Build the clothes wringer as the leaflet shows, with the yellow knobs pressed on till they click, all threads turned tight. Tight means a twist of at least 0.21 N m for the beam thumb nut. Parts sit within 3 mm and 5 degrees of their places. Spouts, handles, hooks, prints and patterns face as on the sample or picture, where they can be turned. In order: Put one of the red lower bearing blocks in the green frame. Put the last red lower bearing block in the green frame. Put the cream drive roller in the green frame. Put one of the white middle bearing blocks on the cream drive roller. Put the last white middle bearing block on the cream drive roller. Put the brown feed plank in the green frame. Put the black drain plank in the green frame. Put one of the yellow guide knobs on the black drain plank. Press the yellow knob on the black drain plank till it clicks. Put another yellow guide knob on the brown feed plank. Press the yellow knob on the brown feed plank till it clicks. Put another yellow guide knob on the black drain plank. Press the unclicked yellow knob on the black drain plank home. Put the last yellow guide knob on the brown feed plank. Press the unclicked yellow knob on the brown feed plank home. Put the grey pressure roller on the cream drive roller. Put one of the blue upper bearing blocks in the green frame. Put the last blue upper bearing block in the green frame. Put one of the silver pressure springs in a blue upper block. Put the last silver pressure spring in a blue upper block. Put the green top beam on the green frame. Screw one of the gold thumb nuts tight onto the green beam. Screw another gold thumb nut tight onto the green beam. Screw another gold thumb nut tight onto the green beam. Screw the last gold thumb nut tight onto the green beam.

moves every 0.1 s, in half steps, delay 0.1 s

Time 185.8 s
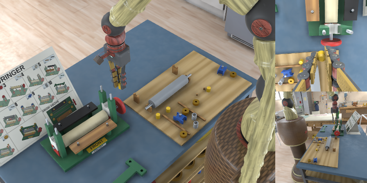C547 R467761511501600500434500575016e530617471

R385470462
R385468462
R386470464
R386470464
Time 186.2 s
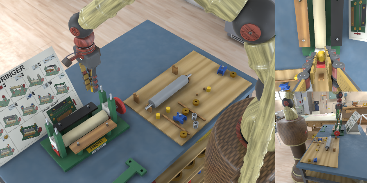C547 R442755503501600501434500575016e519621466

R387472462
R386478461500502503500
R400508465
R422550473
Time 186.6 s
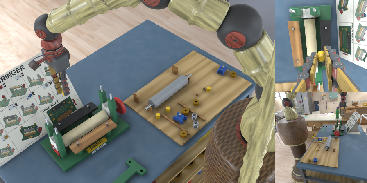C547 R417750495501600500435500576016e506630463

R453590484
R482612494
R503612500
R510598502500500503500
